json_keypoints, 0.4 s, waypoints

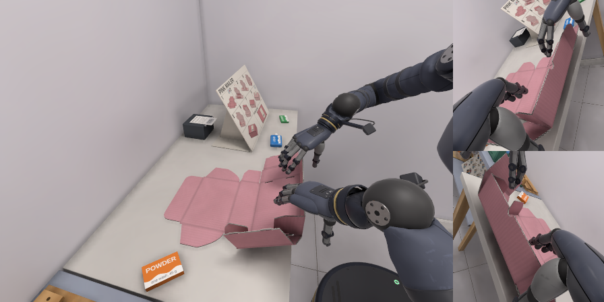R 415 -115 107, 17 10 -98, 73 66 19, 96, tips 15 -13 123, 21 105 124, 4 106 125, -13 107 122, -28 104 102. L 408 110 140, 10 -12 -99, -69 70 -16, 96, tips 15 12 123, 21 -106 124, 4 -106 125, -13 -107 122, -28 -104 102. Base. Camera 474 461 543, 25 -79 -56, -96 -28 -4
{"right": {"points": [394.7, -127.6, 225.0, 372.6, -153.2, 96.1, 457.2, -77.1, 118.6], "thumb": [15.2, -12.5, 122.9], "index": [21.2, 105.0, 124.5], "middle": [3.8, 106.4, 125.1], "ring": [-12.6, 106.7, 121.7], "little": [-27.9, 104.3, 102.3]}, "left": {"points": [395.9, 124.4, 258.2, 367.7, 150.7, 130.7, 448.1, 69.1, 148.8], "thumb": [14.9, 12.5, 122.9], "index": [20.8, -105.8, 124.2], "middle": [3.9, -106.1, 125.3], "ring": [-12.7, -107.1, 121.9], "little": [-27.8, -103.9, 102.5]}, "base": [0.0, 0.0, 0.000]}

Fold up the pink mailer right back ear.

{"right": {"points": [419.3, -206.8, 225.8, 437.8, -218.3, 94.3, 479.2, -121.4, 142.8], "thumb": [15.2, -12.6, 123.4], "index": [21.3, 106.2, 124.3], "middle": [3.8, 106.2, 125.3], "ring": [-12.5, 106.9, 121.2], "little": [-27.8, 104.5, 102.4]}, "left": {"points": [376.1, 47.6, 177.1, 337.8, 64.7, 50.6, 442.9, 18.0, 65.6], "thumb": [15.0, 11.9, 122.6], "index": [20.7, -106.2, 123.7], "middle": [3.9, -105.8, 125.1], "ring": [-12.6, -106.4, 121.8], "little": [-27.4, -104.5, 101.9]}, "base": [-0.1, 0.0, 0.000]}
